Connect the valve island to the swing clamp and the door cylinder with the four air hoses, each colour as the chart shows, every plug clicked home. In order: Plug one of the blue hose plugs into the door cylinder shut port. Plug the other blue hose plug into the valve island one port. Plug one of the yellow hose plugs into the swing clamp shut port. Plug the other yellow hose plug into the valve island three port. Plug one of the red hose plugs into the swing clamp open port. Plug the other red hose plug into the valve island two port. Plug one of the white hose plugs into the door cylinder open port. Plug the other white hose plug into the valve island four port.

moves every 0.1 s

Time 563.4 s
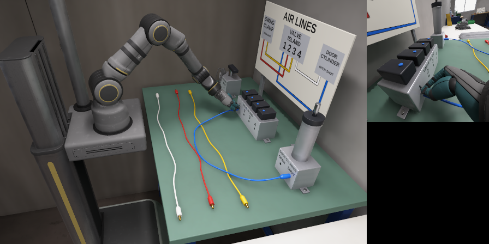C535 R562653495572564527521518404000t515540602i514545605m505537559e478564476

Ri508465474
Rt504530478i509464473
Rt503530477i509464472m500500497
hold
R501500500
Rm500500498
Rm500500498
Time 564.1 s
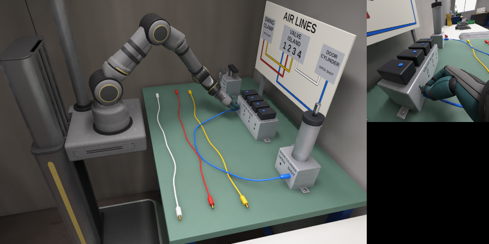C535 R562653495572564527521518404000t517542601i514546605m505537554e478564476

hold
R501500500m500501499
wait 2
Rt503528477i509465473
Rt502527478i508466474
R502501500t500515488i505477486m500499502
R502502500t497492499i500499499m500499503
R500503500t496477502i498515503m500497506
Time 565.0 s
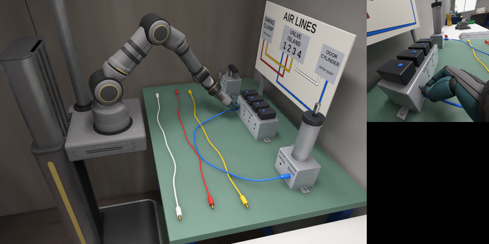C535 R562653495572564527521518404000t517542600i514545604m505538554e478564476

R497504500t497477502i498516503m500499507
R495504499t498483502i498517503
R495504498t499492501i499509501m500501503
R495503498t499498501i499503500m500500502
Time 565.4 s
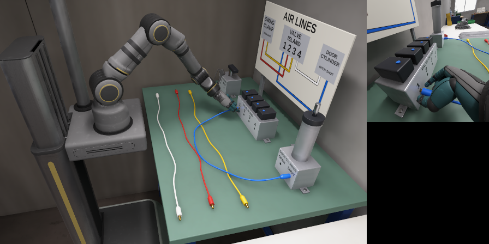C535 R560655495572564528521518404017t514519602i512561607m505536561e478564476

R495503498t499500501m500500501
R494503498t500501501i500499500
R494502498
Rt500502501
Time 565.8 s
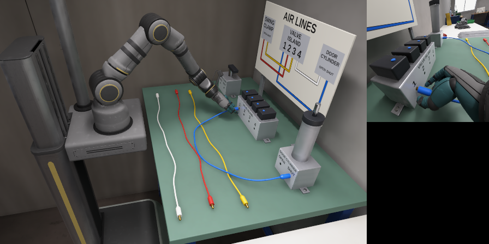C535 R558656494572564528521518404017t513519603i512562607m505536562e477563476

R499501499
hold
Ri501489500
Rt500503500i501487499
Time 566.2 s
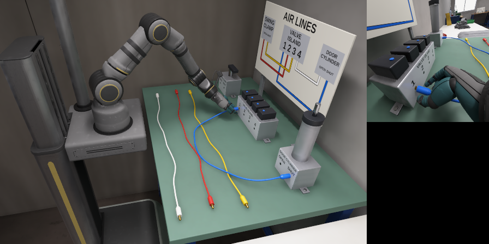C535 R558656494572564528521518404015t513521604i512560608m505536562e477564476

Ri501487499
Rt499503500i501490498
Rt500503500
Rt500503500
